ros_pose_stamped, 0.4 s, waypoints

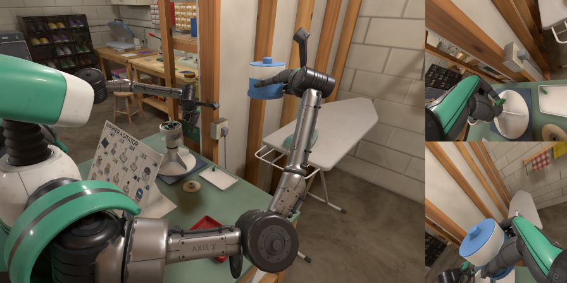R 624 -152 523, 8 93 -37, 100 -9 -1, 91, tips 15 -11 123, 20 96 126, 4 95 126, -13 93 122, -28 94 107. L 617 208 236, -9 14 -99, -81 -58 -1, 0, tips 15 -35 124, 16 -56 126, 7 -44 65, -10 -42 58, -22 -41 52. Base. Camera -12 -541 738, 61 61 -50, 71 -71 0
right_pose: {position: {x: 0.6243, y: -0.1518, z: 0.5228}, orientation: {x: -0.612, y: -0.556, z: -0.411, w: 0.384}}
right_gripper: {position: 0.0912}
right_thumb: {thumb_x: 0.0150, thumb_y: -0.0108, thumb_z: 0.1234}
right_index: {index_x: 0.0203, index_y: 0.0956, index_z: 0.1262}
right_middle: {middle_x: 0.0039, middle_y: 0.0952, middle_z: 0.1262}
right_ring: {ring_x: -0.0129, ring_y: 0.0930, ring_z: 0.1222}
right_little: {little_x: -0.0278, little_y: 0.0941, little_z: 0.1073}
left_pose: {position: {x: 0.6171, y: 0.2075, z: 0.2360}, orientation: {x: -0.887, y: 0.454, z: 0.073, w: 0.042}}
left_gripper: {position: 0.0004}
left_thumb: {thumb_x: 0.0151, thumb_y: -0.0348, thumb_z: 0.1242}
left_index: {index_x: 0.0162, index_y: -0.0563, index_z: 0.1257}
left_middle: {middle_x: 0.0067, middle_y: -0.0442, middle_z: 0.0651}
left_ring: {ring_x: -0.0096, ring_y: -0.0425, ring_z: 0.0579}
left_little: {little_x: -0.0217, little_y: -0.0413, little_z: 0.0524}
base: {forward: 0.0000, left: 0.0000, turn_left: 0.000}

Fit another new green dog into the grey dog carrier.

right_pose: {position: {x: 0.6241, y: -0.1519, z: 0.5231}, orientation: {x: -0.612, y: -0.555, z: -0.411, w: 0.384}}
right_gripper: {position: 0.0768}
right_thumb: {thumb_x: 0.0165, thumb_y: 0.0243, thumb_z: 0.1274}
right_index: {index_x: 0.0199, index_y: 0.0756, index_z: 0.1272}
right_middle: {middle_x: 0.0050, middle_y: 0.0832, middle_z: 0.1253}
right_ring: {ring_x: -0.0129, ring_y: 0.0900, ring_z: 0.1224}
right_little: {little_x: -0.0278, little_y: 0.0949, little_z: 0.1074}
left_pose: {position: {x: 0.5970, y: 0.2888, z: 0.2884}, orientation: {x: -0.962, y: 0.259, z: 0.083, w: 0.027}}
left_gripper: {position: 0.0000}
left_thumb: {thumb_x: 0.0161, thumb_y: -0.0421, thumb_z: 0.1222}
left_index: {index_x: 0.0172, index_y: -0.0493, index_z: 0.1235}
left_middle: {middle_x: 0.0066, middle_y: -0.0441, middle_z: 0.0649}
left_ring: {ring_x: -0.0097, ring_y: -0.0419, ring_z: 0.0586}
left_little: {little_x: -0.0215, little_y: -0.0416, little_z: 0.0522}
